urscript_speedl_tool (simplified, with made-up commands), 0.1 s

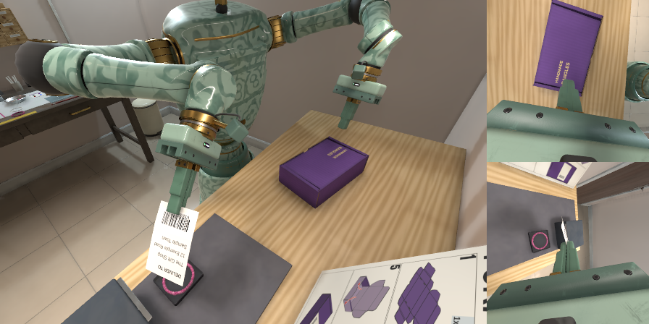R -126 275 235, -28 65 -71, -30 -76 -58, 0. L 260 332 553, -29 93 -23, -62 1 78, 0. Base. Camera 475, -4 63 77, 100 7 0

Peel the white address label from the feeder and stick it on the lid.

right: speedl(in_tool([0.115, -0.199, -0.172, -0.19, 0.66, -0.40]), a=5)
right: rq_move(255)
left: speedl(in_tool([0.057, -0.021, 0.118, -0.03, 0.01, 0.02]), a=5)
left: rq_move(254)
set_base([0.000, 0.000, 0.00])
